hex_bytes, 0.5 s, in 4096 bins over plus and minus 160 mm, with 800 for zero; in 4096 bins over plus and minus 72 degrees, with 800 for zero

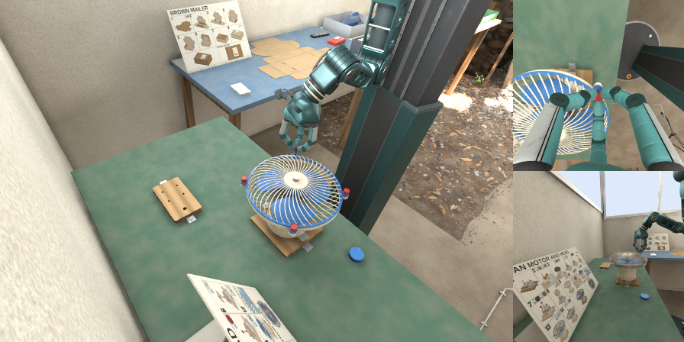R 139 498 629, 0 100 0, 98 0 20, 9, tips 0 -12 152, 11 6 153, -11 6 152. Base. Camera 1479, 3 69 72, 100 -5 0

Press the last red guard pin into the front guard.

7FE7FC888800800800FFF80080080080180180D800800800800800800
